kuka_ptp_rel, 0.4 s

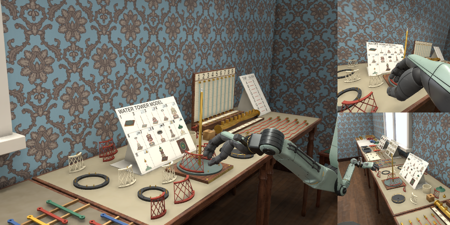R joints -72 -1 127 -61 -88 86, 410 362 895, 55 38 -74, 81 -45 37, 24, tips 19 34 149, 31 77 150, 9 78 150, -14 48 80. Torso joints 528. Base. Camera -507 1229 1348, 79 -58 -22, -59 -81 1

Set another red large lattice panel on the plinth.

PTP_REL {A1 2.92, A2 3.63, A3 -0.55, A4 9.09, A5 0.53, A6 -18.86}
GRIP(23.8)
